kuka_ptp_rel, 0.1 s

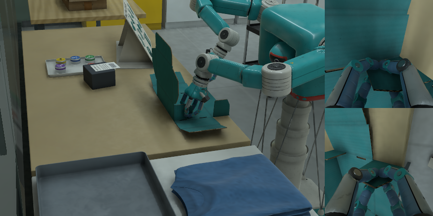R joints 96 44 -92 129 -123 79 155, 416 -98 855, 50 3 -87, -64 68 -35, 3, tips 0 -8 122, 8 0 122, 0 8 121, -8 0 122. L joints 80 42 -74 92 -113 78 115, 555 143 828, 32 1 -95, 65 73 22, 4, tips 0 9 121, 8 0 121, 0 -8 121, -8 0 121. Torso joints 357. Base. Camera 1047 1610 1629, -23 -86 -45, -97 25 2

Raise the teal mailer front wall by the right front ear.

R: PTP_REL {A1 0.03, A2 0.13, A3 0.19, A4 -0.35, A5 0.79, A6 -0.31, A7 -0.61}
R: GRIP(0.0)
R: SET_index({index_x 1.0, index_y 0.0, index_z 0.0})
R: SET_ring({ring_x -1.0, ring_y 0.0, ring_z 0.0})
L: GRIP(0.0)
